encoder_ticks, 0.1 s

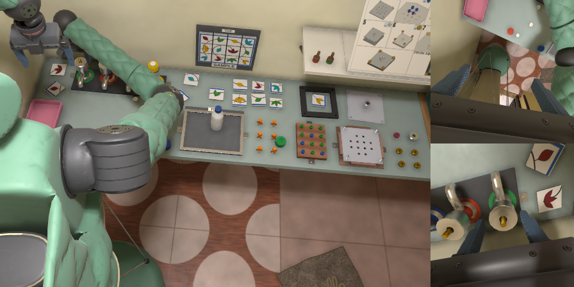R joints 45 14 -55 80 43 -98 58, 824 5 915, 0 0 -100, 18 98 0, 63. L joints 164 -2 -139 135 -17 33 -126, 443 -37 1347, 0 0 -100, 0 -100 0, 110. Torso joints 897. Camera -303 -366 2200, 47 -10 -88, -11 -99 6
2559,2209,1428,2956,2533,934,2707,63,3918,2026,461,3582,1857,2421,614,110,897

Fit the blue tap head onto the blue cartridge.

2557,2227,1439,3003,2543,903,2720,63,3918,2026,462,3582,1857,2422,614,110,897
